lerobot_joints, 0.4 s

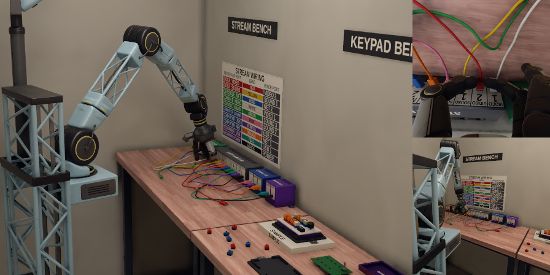R joints -12 38 5 98 -20 31 -46, 802 166 46, 26 -6 -96, 22 97 0, 11, tips 0 -19 159, 30 94 176, 0 15 161, -30 94 176. Torso joints 469. Base. Camera -899 -2158 818, 57 79 -23, 81 -58 1
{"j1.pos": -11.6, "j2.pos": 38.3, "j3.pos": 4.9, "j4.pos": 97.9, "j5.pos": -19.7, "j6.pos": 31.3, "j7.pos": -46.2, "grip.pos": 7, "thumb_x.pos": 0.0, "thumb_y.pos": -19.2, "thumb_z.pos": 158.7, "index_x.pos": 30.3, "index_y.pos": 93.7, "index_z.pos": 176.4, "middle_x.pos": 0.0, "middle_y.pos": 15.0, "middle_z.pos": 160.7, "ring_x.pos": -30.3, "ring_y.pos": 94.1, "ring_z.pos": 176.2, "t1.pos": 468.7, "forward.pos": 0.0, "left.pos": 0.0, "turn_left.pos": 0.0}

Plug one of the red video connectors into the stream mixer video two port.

{"j1.pos": -11.3, "j2.pos": 38.7, "j3.pos": 5.0, "j4.pos": 97.2, "j5.pos": -19.7, "j6.pos": 31.5, "j7.pos": -46.5, "grip.pos": 0, "thumb_x.pos": 0.0, "thumb_y.pos": -1.2, "thumb_z.pos": 146.7, "index_x.pos": 30.3, "index_y.pos": 94.1, "index_z.pos": 176.2, "middle_x.pos": 0.0, "middle_y.pos": -11.6, "middle_z.pos": 142.1, "ring_x.pos": -30.3, "ring_y.pos": 94.3, "ring_z.pos": 176.1, "t1.pos": 468.7, "forward.pos": 0.1, "left.pos": 0.0, "turn_left.pos": 0.0}
